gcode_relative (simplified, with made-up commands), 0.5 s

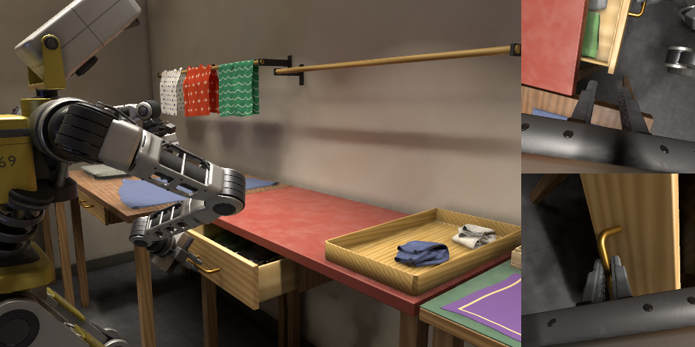R 379 1 663, 75 10 -66, 66 -3 75, 10. L 416 208 892, 15 -22 -96, -98 7 -17, 30. Base. Camera -186 -989 1130, 62 76 -18, 77 -64 -2

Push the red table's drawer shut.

T1 G91 G1 X39.5 Y-2.4 Z0.9 A-0.1 B-7.9 C-0.1 S7.1
T2 G91 G1 X0.0 Y-0.1 Z-0.5
